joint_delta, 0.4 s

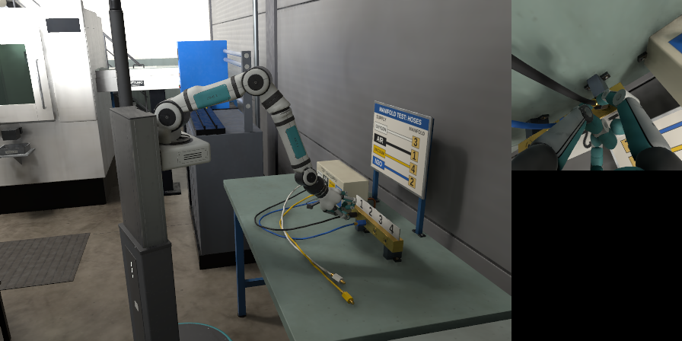R joints 40 63 96 -35 -26 17, 621 -390 75, 66 -23 -71, 67 -24 70, 38, tips 0 28 100, 11 -2 144, 16 21 108, -16 22 108, -12 -5 146. Torso joints 907. Base. Camera -530 -1546 776, 50 81 -30, 84 -54 -2

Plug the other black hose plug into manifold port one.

R500499502500500500500t500500500i510497500m499500500r499500500l495499499 B500500500
